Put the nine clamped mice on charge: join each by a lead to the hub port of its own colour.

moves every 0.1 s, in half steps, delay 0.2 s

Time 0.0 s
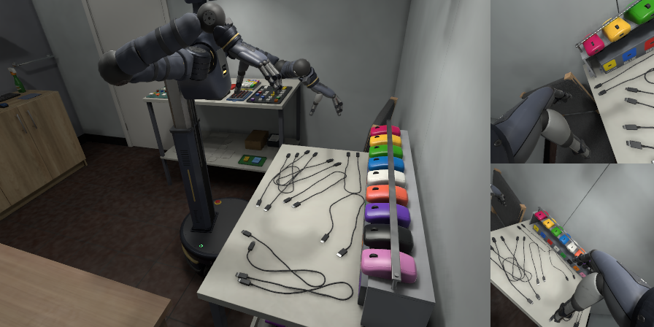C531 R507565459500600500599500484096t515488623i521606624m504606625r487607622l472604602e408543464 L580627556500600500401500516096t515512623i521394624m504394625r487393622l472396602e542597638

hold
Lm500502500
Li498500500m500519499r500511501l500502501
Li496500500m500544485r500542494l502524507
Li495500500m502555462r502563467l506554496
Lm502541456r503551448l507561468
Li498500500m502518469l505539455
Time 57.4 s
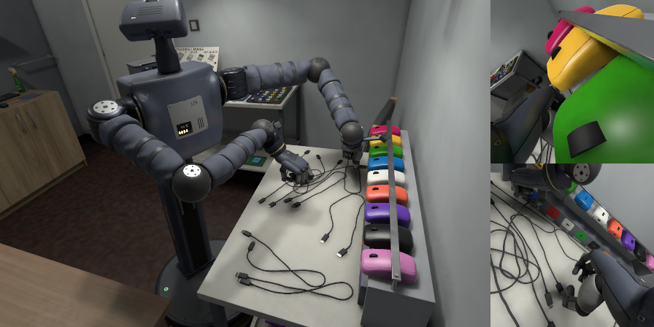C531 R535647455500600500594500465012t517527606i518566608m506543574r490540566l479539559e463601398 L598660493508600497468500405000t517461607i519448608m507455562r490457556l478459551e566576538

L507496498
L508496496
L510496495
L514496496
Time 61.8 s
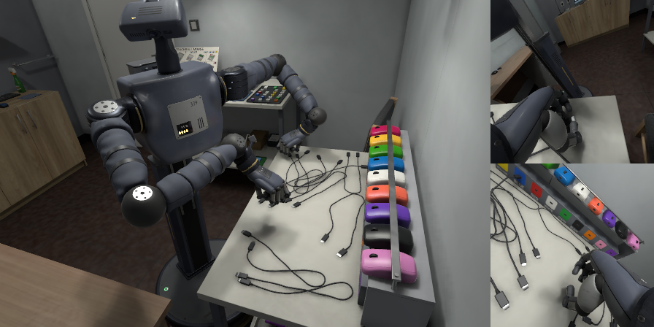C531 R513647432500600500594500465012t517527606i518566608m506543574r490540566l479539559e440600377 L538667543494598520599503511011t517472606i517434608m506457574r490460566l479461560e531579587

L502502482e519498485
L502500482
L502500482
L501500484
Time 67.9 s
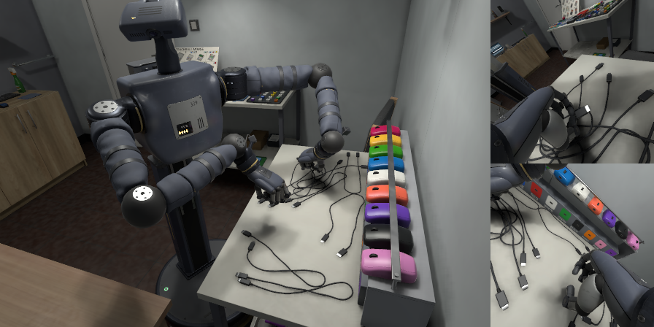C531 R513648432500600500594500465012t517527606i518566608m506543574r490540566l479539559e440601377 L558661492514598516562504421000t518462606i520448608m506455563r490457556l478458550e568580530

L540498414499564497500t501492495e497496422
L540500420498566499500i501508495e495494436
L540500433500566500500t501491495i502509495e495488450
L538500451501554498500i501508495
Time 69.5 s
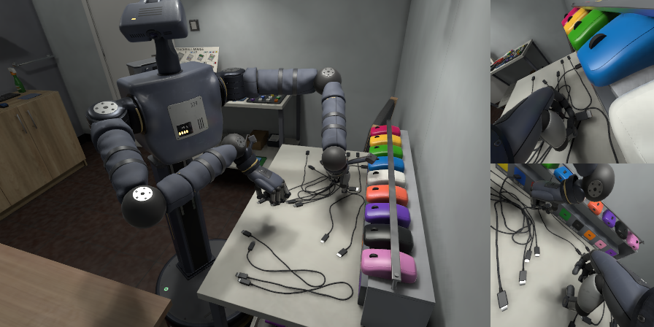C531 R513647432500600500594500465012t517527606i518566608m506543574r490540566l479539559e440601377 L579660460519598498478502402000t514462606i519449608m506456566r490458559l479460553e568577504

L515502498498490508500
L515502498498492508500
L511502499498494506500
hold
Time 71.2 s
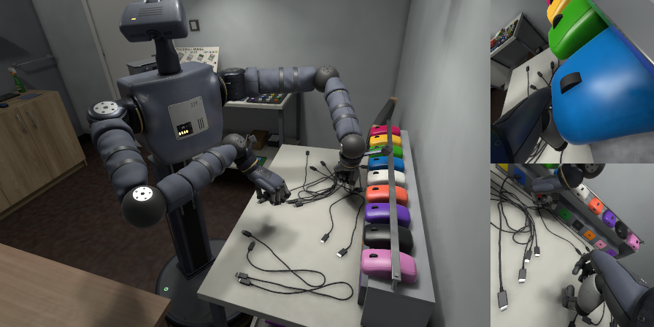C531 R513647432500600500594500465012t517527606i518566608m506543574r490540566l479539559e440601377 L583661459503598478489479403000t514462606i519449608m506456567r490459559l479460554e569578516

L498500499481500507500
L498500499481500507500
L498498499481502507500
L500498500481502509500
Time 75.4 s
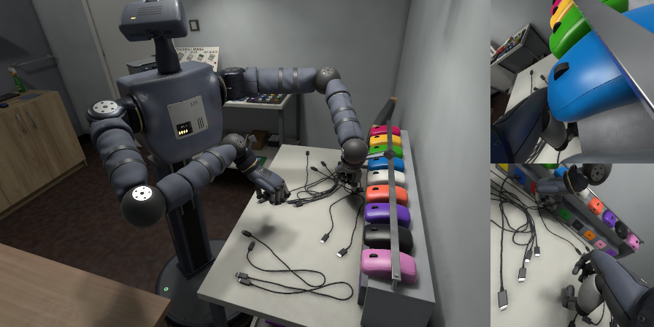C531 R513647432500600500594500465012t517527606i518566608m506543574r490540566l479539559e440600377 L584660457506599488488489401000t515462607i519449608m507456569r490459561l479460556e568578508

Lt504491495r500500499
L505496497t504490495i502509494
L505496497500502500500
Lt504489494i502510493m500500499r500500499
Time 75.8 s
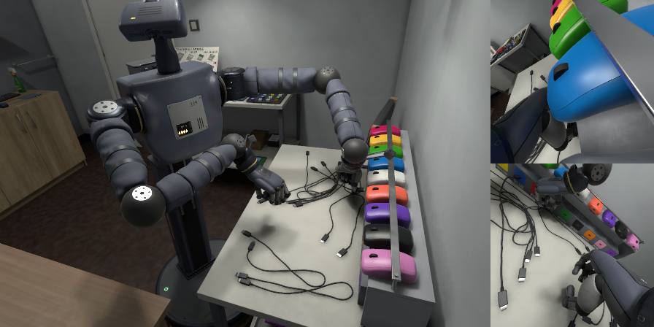C531 R513647432500600500594500465012t517527606i518566608m506543574r490540566l479539559e440600377 L584660457506599488488489401000t515462607i519448608m507456568r490459561l479460555e568578508

L507498498
Lt504488493i502512492m500500498l500499499
hold
Lt504487492i502513491r500499499
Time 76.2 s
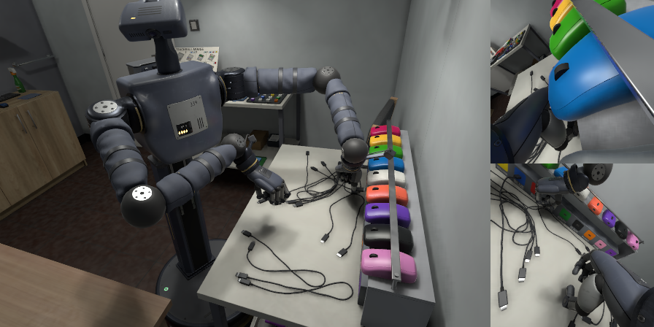C531 R513647432500600500594500465012t517527606i518566608m506543574r490540566l479539559e440600377 L584660457506599489487489401000t515461607i520448608m507456568r490459560l479460555e568577508

hold
Lt505486491i503514490m500499499r500499498l500500499
L508498496
Lt505484490i503515489
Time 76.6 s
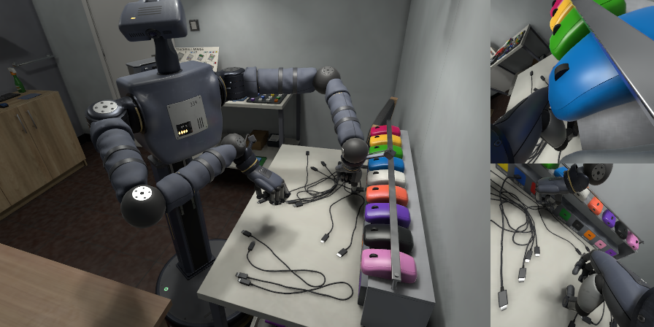C531 R513647432500600500594500465012t517527606i518566608m506543574r490540566l479539559e440600377 L584660457506599489487489401000t515461607i519448609m507456566r490458559l478459554e568577508

L508498494
L511498493
L514498494t506483489i504516488m500500499r500500499l501499499
L518498495i504517487m500500498
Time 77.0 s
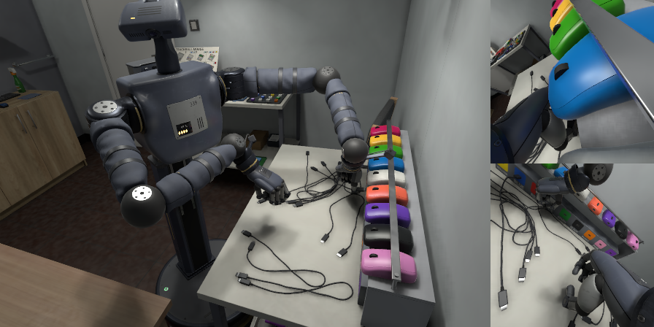C531 R513647433500600500594500465012t517527606i518566608m506543574r490540566l479539559e440600377 L584660457506599489487490401000t514461607i519448609m507455565r490457558l478459553e568577508

Lt506482488i504518486l500499499
hold
hold
Lr499499499l500500499
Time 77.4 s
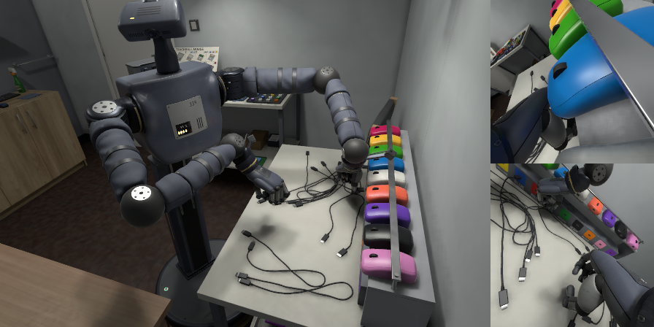C531 R512647433500600500594500465012t517527606i518566608m506543574r490540566l479539559e440600377 L584660457506599489487490401000t514461607i519448609m507455564r490458557l478458552e568578507

L514498496497500501500
L511498499496500501500
L506500502494502500500
L501500504493502502500
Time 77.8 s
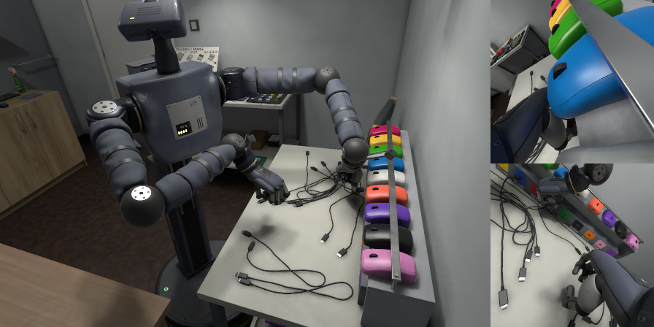C531 R513647433500600500594500465012t517527606i518566608m506543574r490540566l479539559e440600377 L584660457505599488487489402000t514461607i519448609m507455563r490457556l478458551e568577507

L494500505493502502500
L490500505493504502500
L490500505t505485491i503514490m500499499r500500499
Lt504490494i502510493
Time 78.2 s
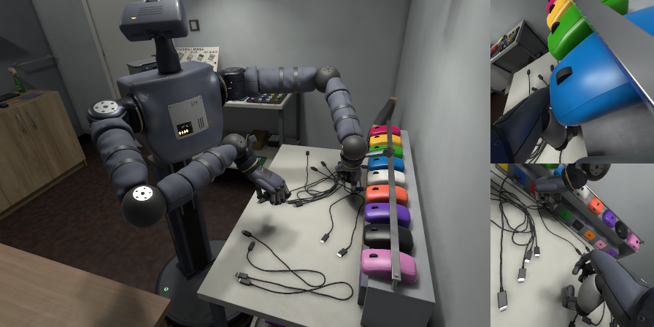C531 R513648432500600500594500465012t517527606i518566608m506543574r490540566l479539559e440600377 L584660457504598483485484402000t515461607i519449609m507455563r489457556l478458551e569577511

L498500499499500502500t504491495i502509494
hold
hold
L501504498499502497500
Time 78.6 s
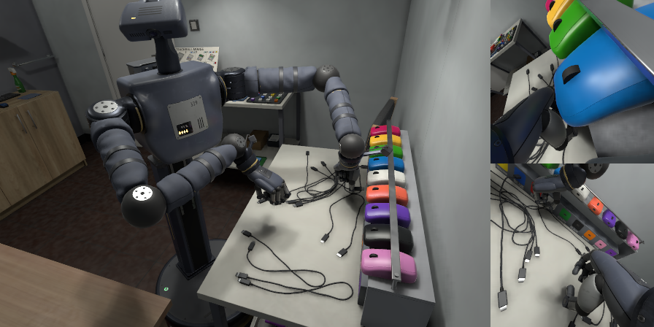C531 R513647432500600500594500465012t517527606i518566608m506543574r490540566l479539559e440600377 L583660458503598482484482403000t515461607i519449609m507454562r490457556l478458551e569577513

L501506496
L501504496
L503502497
L504502499
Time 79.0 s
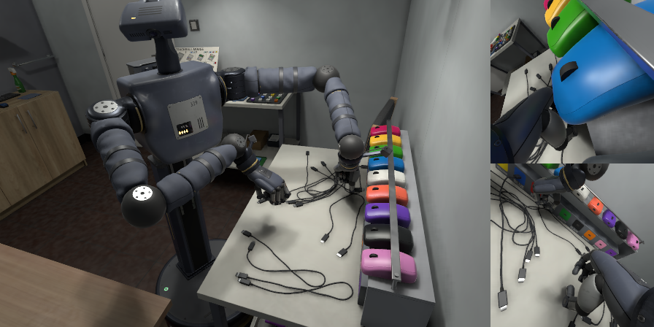C531 R513647432500600500594500465012t517527606i518566608m506543574r490540566l479539559e440600377 L583661457504598481483482403000t515461607i519449609m507454562r490457555l478458551e569577513

hold
L502500501
L503500499
L503500499
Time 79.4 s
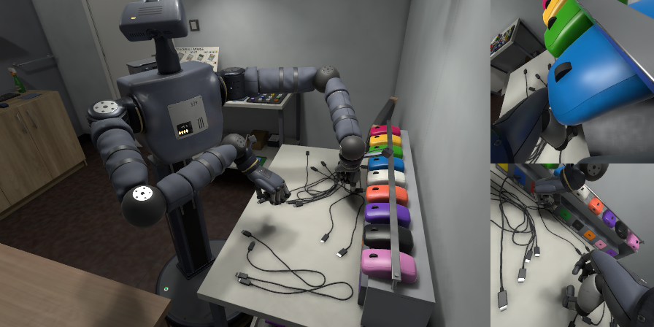C531 R513647432500600500594500465012t517527606i518566608m506543574r490540566l479539559e440600377 L584661457504598481483482403000t515461607i519449609m507454562r490457555l478458551e569578512

L504500499
L505500497
L508498496t504490494i502510493
Lt504488493i503512492
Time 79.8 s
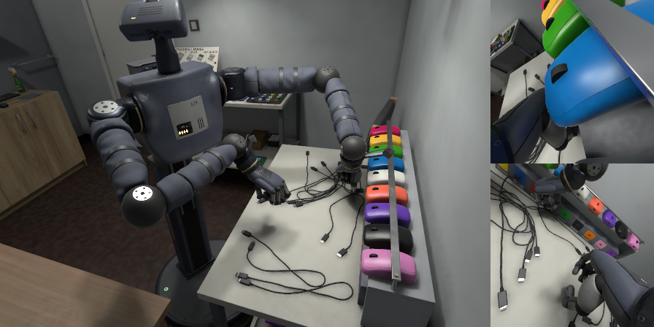C531 R513647432500600500594500465012t517527606i518566608m506543574r490540566l479539559e440600377 L584661457504598481483482403000t515461607i519448609m507454562r490457555l478458551e569578512

L505498497t505487492i503513491
Lt504490494i502510493m500501501r500500501l501500501
Lt504493496i502507495m500501503r500501502l501501502
Lt503495497i501505496m500501504r500501504l501502503
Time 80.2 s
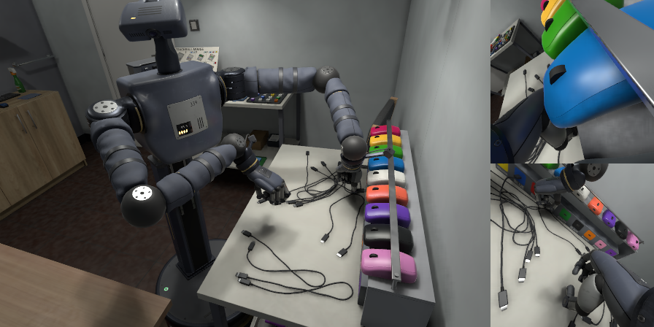C531 R513647433500600500594500465012t517527606i518566608m506543574r490540566l479539559e440600377 L585661457504598481483482403000t515461607i519448609m507454562r490457556l478458551e569578512

Lm500501505r500502504l501502503
L506496495r500501503l501501503
L505494497m500501503r500501502
hold
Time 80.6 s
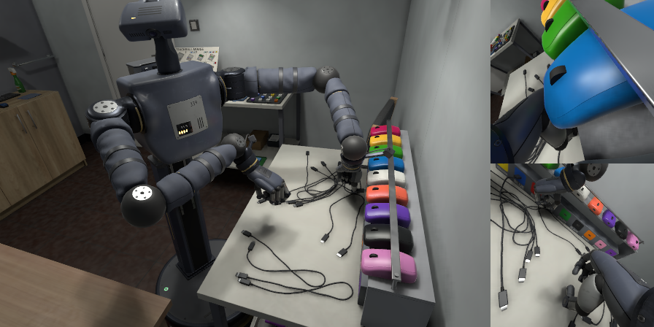C531 R513647433500600500594500465012t517527606i518566608m506543574r490540566l479539559e440600377 L585661457504598481483482403000t514461606i519448609m507456567r490459560l479460554e569578512

L507494498500498500500
Lt504494497i502507496
hold
L505498497500500500500t504493496i502509495m500499500
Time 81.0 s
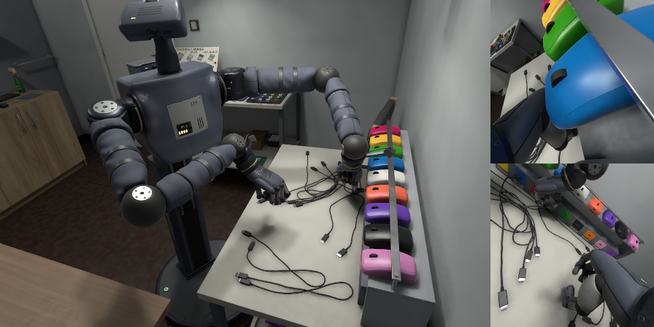C531 R513647433500600500594500465012t517527606i518566608m506543574r490540566l479539559e440600377 L585660457504598481484482403000t514461607i519448609m507457569r490459561l479460555e569578512

hold
Lt504492495i501510494m500500499r500500499
Lt504494497i502507496
L505498497t503495498i501506497r500499500
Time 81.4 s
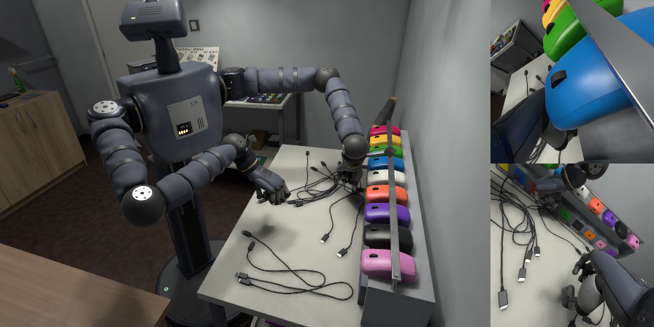C531 R513647432500600500594500465012t517527606i518566608m506543574r490540566l479539559e440600377 L585660457503598482484482403000t514461607i519448609m507456569r490459561l479460555e569577512

L506496495
L508496494m500500501r500500501l500500501
L508496494
L511496493
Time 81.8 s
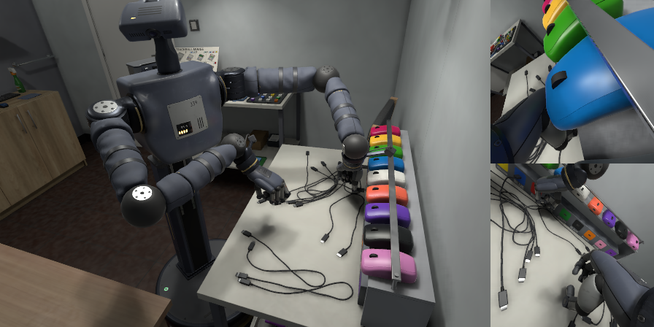C531 R513647433500600500594500465012t517527606i518566608m506543574r490540566l479539559e440600377 L585660457503598482484482403000t514461607i519448609m507457568r490458561l479460555e569577512

L513498492t504494496i502507495
L515500492
Lt504493496i502509495r500500499l500500499
hold
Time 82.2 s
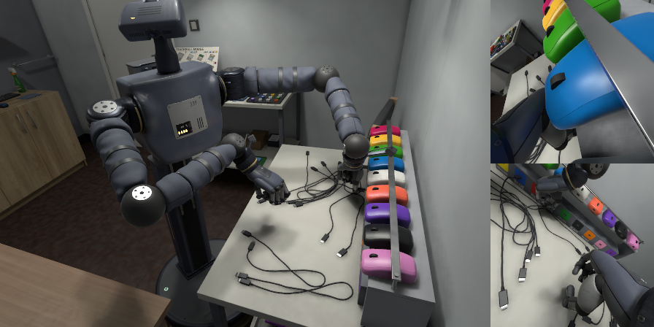C531 R513647433500600500594500465012t517527606i518566608m506543574r490540566l479539559e440600377 L586660456503598482484482403000t515461607i520447609m507457569r490459562l479460556e569577511

Lt502491495i498509494m500500499
hold
R505502497500500500500 Lt502490495i496509494m500499498r500500499l501499499
R504502499 Lt503490495i497509494
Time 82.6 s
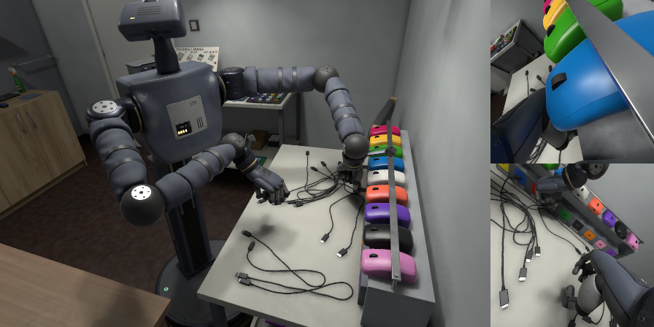C531 R513647433500600500594500465012t517527606i518566608m506543574r490540566l479539559e440600377 L585660457503598482485483403000t516461607i524449609m507457569r490459561l478460555e569577511

R508502515 L505500497t503495497i497505496m500500501r500500501l501500500
R514502529 L496502505t503504500i498495498m499501504r500501503l501501503
R517500539 L494502505t503510500i498487500m499500506r500502504
R515500538 L494498505t502510500i498485500m500500505l500501503
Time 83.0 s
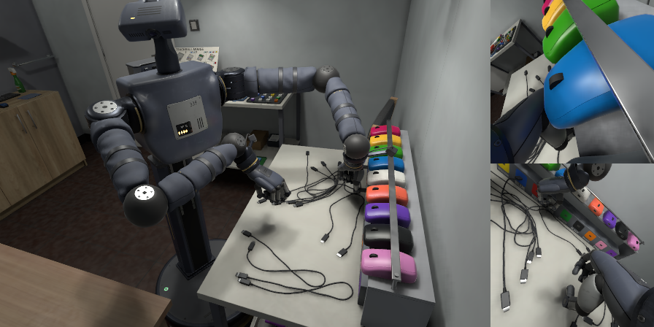C531 R514647435500600500594500465012t517527606i518566608m506543574r490540566l479539559e441601378 L586660456504598482484482403000t515461607i519448608m507456568r490459561l479460555e569577511

R507500523 L481488509t500509501i498490501m500500502r500500502
L464478516500498500500t500503500i499497500m500500501l500500502
L452474539503484499500r500499501
L448476565505466497500r500499501
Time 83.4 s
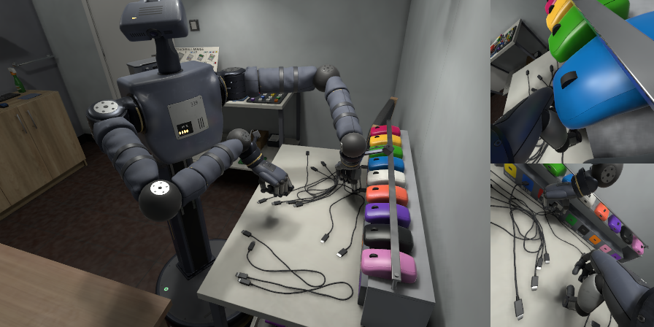C531 R517648441500600500594500465012t517527606i518566608m506543574r490540566l479539559e447601382 L583658458504598481484482403011t517472607i517434608m506456574r490461565l479461558e569577513

L453486588508452496500
L460496601510442495500e495498568
Re499504502 L465502604511436497500
R500500500 L467504605511434497500
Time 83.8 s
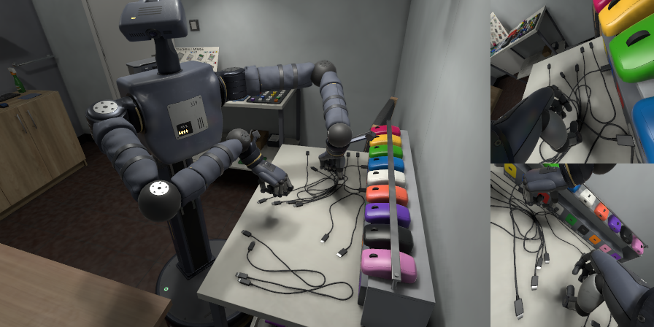C531 R516648441500600500594500465012t517527606i518566608m506543574r490540566l479539559e447601382 L572654473511599487511486402011t517472606i517434608m506456574r490460566l479461560e569576524

L469506606513434500500
L471504606512434502500
L471504606512434502500
L471504604511434504500
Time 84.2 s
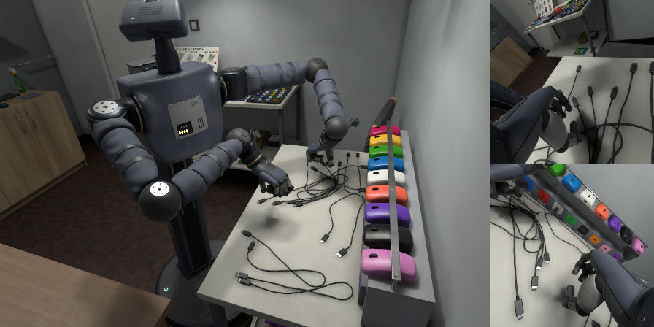C531 R516648441500600500594500465012t517527606i518566608m506543574r490540566l479539559e447602382 L566655497515599502556493418011t517472606i517434608m506456574r490460566l479461560e565577542

L475504601511438506500
L478504591511442506500
L481504574507454504500
L487502555505466504500
